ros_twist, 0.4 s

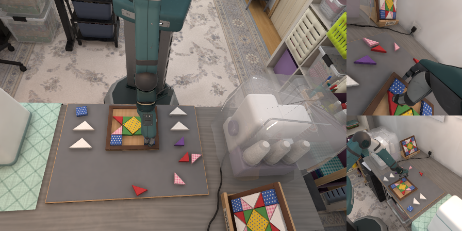R 573 206 58, -11 0 -99, 95 30 -11, 31, tips 16 15 125, 15 78 126, 7 44 74. Base. Camera 937 280 782, -56 -1 -83, -23 96 14

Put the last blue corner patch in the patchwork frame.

twist: {linear: {x: -0.015, y: -0.105, z: 0.031}, angular: {x: -0.13, y: -0.09, z: 0.09}}
gripper: {position: 0.035}
thumb: {thumb_x: -0.002, thumb_y: -0.009, thumb_z: 0.000}
index: {index_x: 0.000, index_y: 0.008, index_z: 0.000}
middle: {middle_x: 0.000, middle_y: 0.000, middle_z: 0.000}
cmd_vel: {linear: {x: 0.000, y: 0.000}, angular: {z: 0.000}}
